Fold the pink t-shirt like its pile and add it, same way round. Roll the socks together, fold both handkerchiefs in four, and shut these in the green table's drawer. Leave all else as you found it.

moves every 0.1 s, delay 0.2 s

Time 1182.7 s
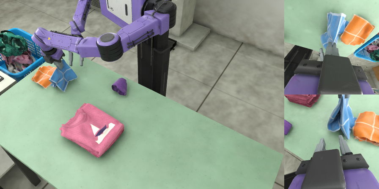C550 R404744515496558419400500505047e416702642 L391727495508598519407500536003e464661452

R498493496500510500484e524514494
R498493495500509500500e517511493
R498495495500508500484e512510493
R498496495500506501500e506507493
R498497495500504500500e500506494
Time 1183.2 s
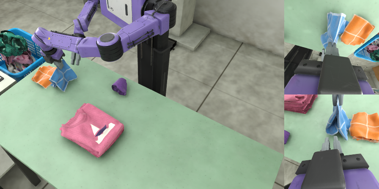C550 R403741513485559420402501519000e426708639 L391727495508598519407500536003e464661452

R498498493e494504493
R497499491e489504492
R496501489e487505490
R495502488e485506488
R495503486e484506487
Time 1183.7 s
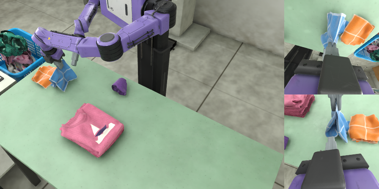C550 R402740509482558421403500523000e423711636 L391727495508598519407500536003e464661452

R494502485e486507485
R494503485e491508484
R495503485e495509485
R495503487e497508486
R496502489e497506488
